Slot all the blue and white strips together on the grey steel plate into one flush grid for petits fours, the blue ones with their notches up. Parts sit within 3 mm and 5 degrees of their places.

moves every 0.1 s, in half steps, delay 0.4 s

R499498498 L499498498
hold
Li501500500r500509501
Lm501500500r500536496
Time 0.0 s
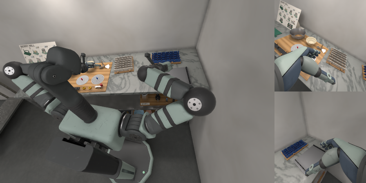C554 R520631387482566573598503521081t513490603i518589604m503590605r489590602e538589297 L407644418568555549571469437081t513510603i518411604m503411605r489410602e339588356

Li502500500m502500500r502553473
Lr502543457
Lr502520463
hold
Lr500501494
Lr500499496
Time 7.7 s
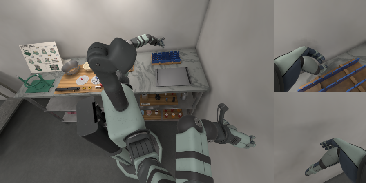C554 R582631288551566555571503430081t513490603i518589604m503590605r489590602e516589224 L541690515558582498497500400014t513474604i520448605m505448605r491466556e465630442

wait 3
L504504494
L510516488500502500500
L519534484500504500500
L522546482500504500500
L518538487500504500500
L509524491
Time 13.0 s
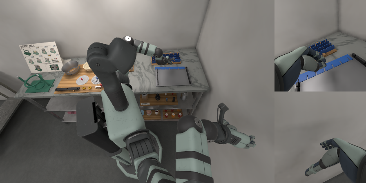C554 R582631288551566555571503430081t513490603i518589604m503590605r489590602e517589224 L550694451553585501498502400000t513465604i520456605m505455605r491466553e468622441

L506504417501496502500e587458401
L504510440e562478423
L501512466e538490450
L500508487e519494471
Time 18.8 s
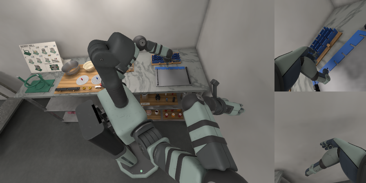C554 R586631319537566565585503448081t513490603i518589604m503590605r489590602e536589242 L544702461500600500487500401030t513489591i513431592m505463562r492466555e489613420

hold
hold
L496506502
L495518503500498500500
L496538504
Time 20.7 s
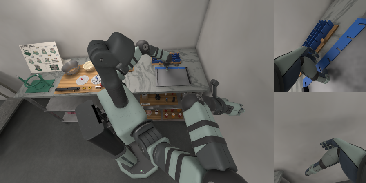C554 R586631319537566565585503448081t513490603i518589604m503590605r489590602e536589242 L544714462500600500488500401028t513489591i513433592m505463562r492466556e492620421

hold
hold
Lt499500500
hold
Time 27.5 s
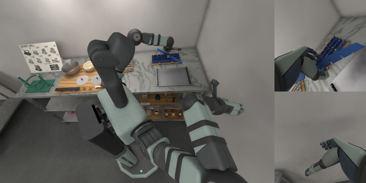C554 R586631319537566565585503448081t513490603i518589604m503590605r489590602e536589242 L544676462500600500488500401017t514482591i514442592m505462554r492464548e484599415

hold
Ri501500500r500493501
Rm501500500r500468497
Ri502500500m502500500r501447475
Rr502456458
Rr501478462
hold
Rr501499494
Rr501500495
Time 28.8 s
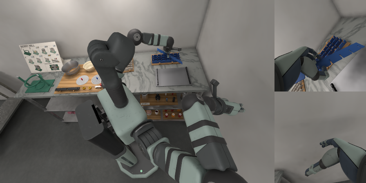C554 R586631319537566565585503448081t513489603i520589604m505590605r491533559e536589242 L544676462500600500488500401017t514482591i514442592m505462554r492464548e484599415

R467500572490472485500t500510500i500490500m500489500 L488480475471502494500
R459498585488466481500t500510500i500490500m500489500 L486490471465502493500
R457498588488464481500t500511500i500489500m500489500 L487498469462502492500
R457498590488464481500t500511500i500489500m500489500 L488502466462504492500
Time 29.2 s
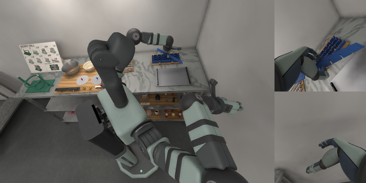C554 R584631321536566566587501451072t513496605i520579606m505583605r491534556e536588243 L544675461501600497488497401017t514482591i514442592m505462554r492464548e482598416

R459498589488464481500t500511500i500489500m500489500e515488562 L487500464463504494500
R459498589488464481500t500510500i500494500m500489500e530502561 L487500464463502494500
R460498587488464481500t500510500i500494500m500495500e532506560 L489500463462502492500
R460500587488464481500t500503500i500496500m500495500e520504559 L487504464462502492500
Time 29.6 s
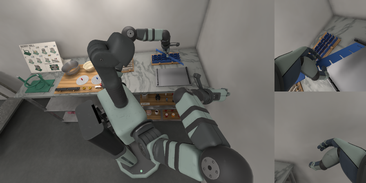C554 R577631338529568567595487472046t513509605i520566606m505569605r491534556e536582254 L541672454505596473486474404017t514482591i514442592m505462554r492464548e475596420

R458498587488464481500t500504500m500496500e512502556 L487502464462504492500
R457498588488464481500t500504499i500497499m500497499e511504555 L487502464462504492500
R458502587488464481500t501515495i499492497m500493497r500500498 L489502463463502494500
R461510588488464481500t500501500i500499500m500499500r500499500 L488504461463502494500
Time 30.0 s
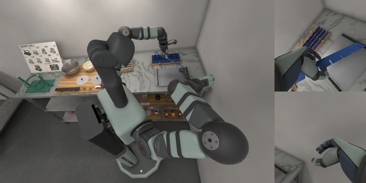C554 R569631357521571567596472499022t513521605i520556606m505556605r491534556e540580267 L539672446509585449482451415017t514482591i514442592m505462554r492464548e468598425

R461524588488464481500t500505499i500498500m500497500r500500499 L489502465465502493500
R458540587488464481500t499494502i501504501m500503501r500500501 L489502468468502494500
R458556587488464481500 L491500473472502494500
R460564587488464481500 L493500477479502495500
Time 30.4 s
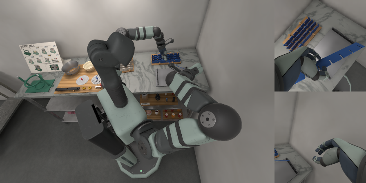C554 R560631376514575565588461526010t513529603i520550605m505552604r491534555e542581279 L537672438512568427477431432017t514482591i514442592m505462554r492464548e463603430

R464568580491466482500 L497500484487502497500
R465568573491468482500 L497500490493502499500
R471564559491474487500
R475556544493480490500 L497498495
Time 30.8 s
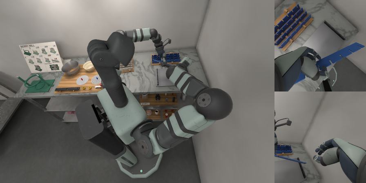C554 R552639396508579561572453551011t512528604i520551605m505552605r491534555e544585293 L535672432513549414473418450017t514482591i514442592m505462554r492464548e458608435

R484540526496486493500
R491524513
R497510504
hold
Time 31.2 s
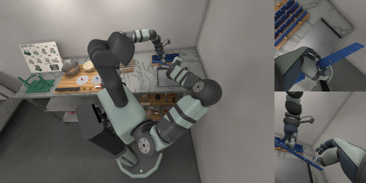C554 R545654412505583556553450569014t512526604i520553605m505553605r491534555e547593308 L534672430513543410471415456017t514482591i514442592m505462554r492464548e457610436

hold
hold
hold
hold
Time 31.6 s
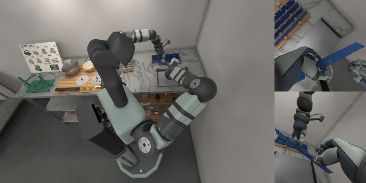C554 R543660416504584555547450573014t512526604i520553605m505553605r491534555e547597313 L534672430513543410471415456017t514482591i514442592m505462554r492464548e457610436

R499496494 L500498496
R498496492
hold
R498498496 L500498496
hold
R499500498500498500500
R498502501
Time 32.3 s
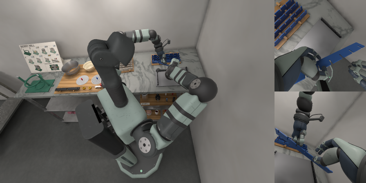C554 R543660416504584555547450573014t512526604i520553605m505553605r491534555e547597313 L534672430513543410471415456017t514482591i514442592m505462554r492464548e457610436

R500508504502498499500
R500518513504498498500
R501524520505498497500
R500520518505498497500
R501512511504498498500
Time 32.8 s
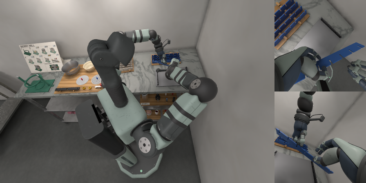C554 R542661417504583555546450573014t512526604i520553605m505553605r491534555e547597313 L534672429513543410471415456017t514482591i514442592m505462554r492464548e457610436

R500506504
R498504501
R497508504
R499512507
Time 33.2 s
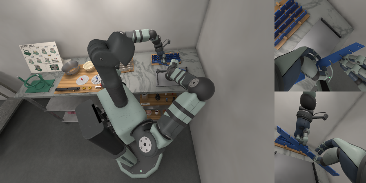C554 R543665420504582557544447573014t512526604i520553605m505553605r491534555e548601317 L535672430513543410471415456017t514482591i514442592m505462554r492464548e457610436

R500516509
R499516507t500502500i500499500m500499500
R500510504t500505500i500496500m500496500
R501504502
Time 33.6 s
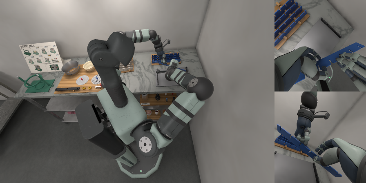C554 R543666422504582558544447573014t512526604i520553605m505553605r491534555e548602318 L534672429513543410471415455017t514482591i514442592m505462554r492464548e457610436

R499500498t500505500i500495500m500496500
Rt500504500i500495500m500496500 L498498496
Rt500504500i500495500m500496500
Rt500504500i499495500m500496500
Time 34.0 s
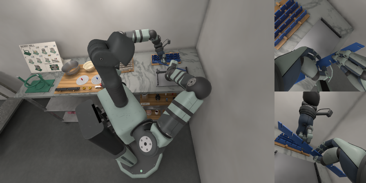C554 R543669424504582558544447572009t512529604i520550605m505551605r491534555e548605321 L535672430513543410471415456017t514482591i514442592m505462554r492464548e457610436

Rt500499500i499500500m500495500
Rt501504499i499498499m500499500
Rt501508497i499497498m500499498r500500498 Lt499498499i501504498
Rm500500499 Lt499499499i500502499
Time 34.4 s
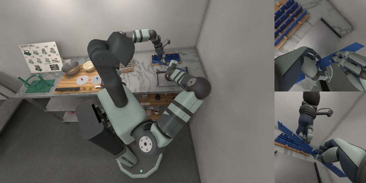C554 R543670424504582558544447572001t512532605i521546606m505546605r491534555e547605321 L534672429513543410471415456017t514482591i514442592m505462554r492464548e457610436

Ri499496499m500498499r500500497 L500498496t500501500i500499500
Rt500506498m500497499
Rr500500498 L498498496t500502500i500499500
Rm499496498r500500498 Lt499504500i499495500m500501503r500501503
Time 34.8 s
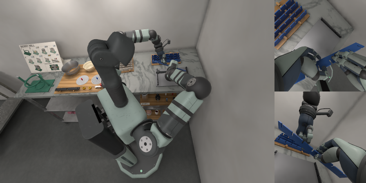C554 R543669424504582558544447572000t513533605i520545605m505546605r491534554e547605321 L534672429513543410471415456017t514482591i515442592m505462554r492464548e457610436

Lt499506499i499492499m500500505r500501504
L498496501t499506500i499492499m500500505r500501505
Rr500501499 L497494508t500503499m500500505r500501504
L496488520t500501500r500501503
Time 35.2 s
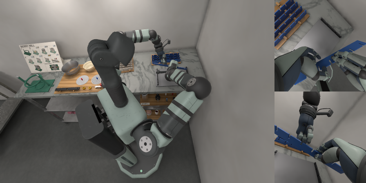C554 R543670424504582558544447572000t512533604i520545606m506546605r491534552e547605321 L534672429513543410471415456019t514483591i514441592m505462554r492464548e457610436

L494480532
L491476545m500500501
L491474549
L491472549
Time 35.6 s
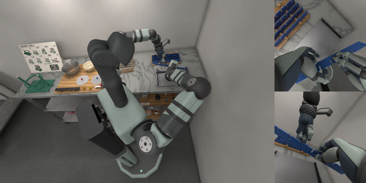C554 R543670424504582558544447572000t512533604i520545606m505546605r491534550e547605321 L534672431513543410471415456029t513489591i513433591m505463560r492466554e457610436

L491472549500500500500
L492474546
L493478539
L494484525
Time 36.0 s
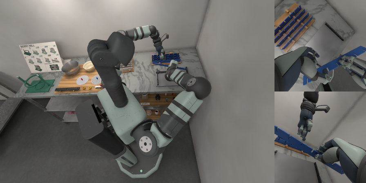C554 R543670424504582558544447572000t512533604i520545606m505546605r491535550e547605321 L533667441513543410471415456029t513489591i513432591m505463562r492466555e460608434

L495490512
hold
hold
hold
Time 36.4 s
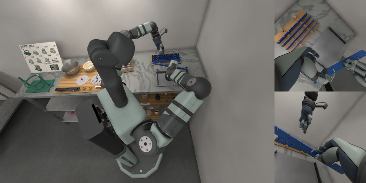C554 R543670424504582558544447572000t512533604i520545606m505546605r491535550e547605321 L532662451513543410472415456029t513489591i513432591m505463562r492466555e466607431

hold
R503496496498498501500
R506496495495494503500t501505499i500497499
R513496491489488505500m500497499
R521502488481482507500
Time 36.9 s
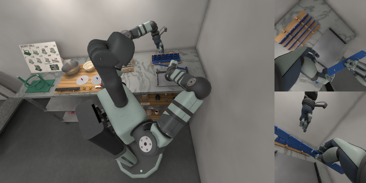C554 R543669424504582558544447572000t512533604i520545606m505546605r491535550e547605321 L531662452512543410472415456029t513489591i513432591m505463562r492466555e468607431

R530518483475476508500r500500501
R531536482473474509500
R531552482472472511500t500505499
R530560483472474511500
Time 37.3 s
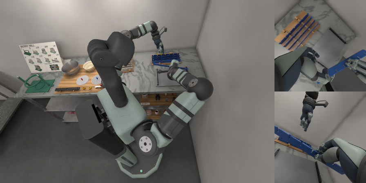C554 R545669423498585553540452578000t512533605i520545606m505546605r491535550e548604319 L531662452513542410472415456029t513489591i513432591m505463562r492466555e468607431

R528566484474476511500
R522564487478478509500i499498499 L498498496
R516556488483482506500t501505498
R511544490488488504500r500500501
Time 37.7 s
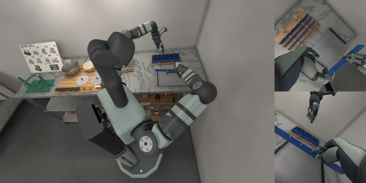C554 R551678419484593533527472592000t512533605i520545606m505546605r491535551e552607317 L531662452513542410472415456029t513489591i513432591m505463562r492466555e468607431

R505528493494494501500
R502514495496498502500
R500504496
R498500496500500500500
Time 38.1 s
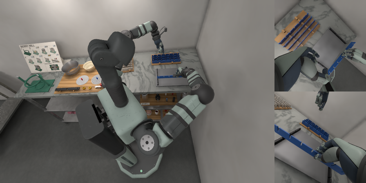C554 R555691417475595516514487598000t512533605i520545606m505546605r491535551e554616321 L531662452513542410472415456029t513489591i513432591m505463562r492466555e468607431

hold
R499498498
hold
hold
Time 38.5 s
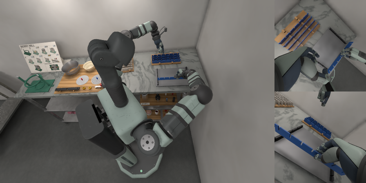C554 R556694416474596513513490599000t512533605i520545606m505545605r491535552e554620322 L531662452513542410472415456029t513489591i513432591m505463562r492466555e468607431

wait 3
R498500496
R499504498497498499500
R499508498493498499500
R499508498493498499500
R501508497493498499500
R501508497493496499500
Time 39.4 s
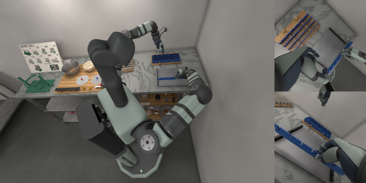C554 R556694416474596514513489599000t512533605i520545606m505545605r491535552e554620322 L531662452513542410472415456029t513489591i513432591m505463562r492466555e468607431

R498508496
R498508496
R498510496
R499510498
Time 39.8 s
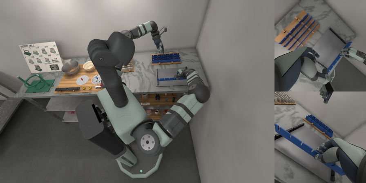C554 R556696416475596508511494599000t512533605i520545606m505545605r491535552e552621325 L531662452513542410472415456029t513489591i513432591m505463562r492466555e468607431

R499510498
R498510496
R500508496
R500508496
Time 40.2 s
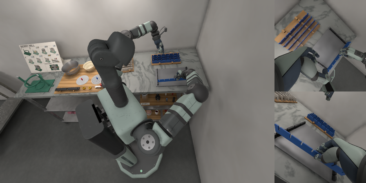C554 R556699416475597506510496599000t512533605i520545606m505545605r491535552e552622326 L531662452513542410472415456029t513489591i513432591m505463562r492466555e468607431

R498508496
R498510496
R496510497
R496510497
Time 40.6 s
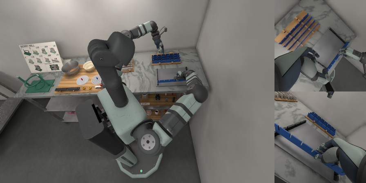C554 R556701416475597506510496599000t512533605i520545606m505545605r491535552e552624326 L531662452513542410472415456029t513489591i513432591m505463562r492466555e468607431

R496508497
R496504497
R496504497499500503500
R498506496500500504500
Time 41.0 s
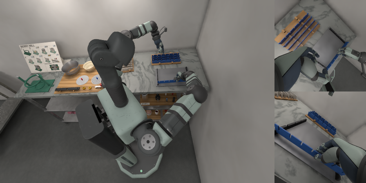C554 R556703416475597506510496599000t512533605i520545606m505545605r491535552e552625327 L531662452513542410472415456029t513489591i513432591m505463562r492466555e468607431

R498508496501500506500
R500506496501500506500
R500504496
hold
